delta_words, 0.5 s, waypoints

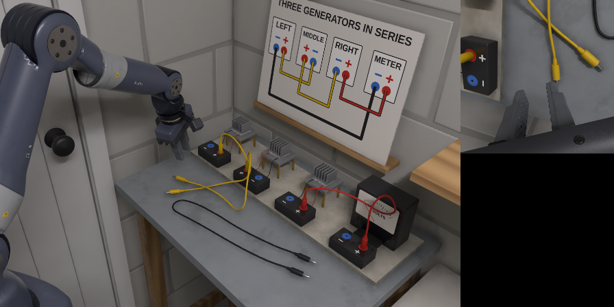R -125 665 1003, 12 97 22, -39 25 -89, 25. Camera 760, 0 56 83, 100 0 0

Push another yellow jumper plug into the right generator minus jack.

R left 6 down 32 near 7 tipnear 2 cw 3 tipleft 26
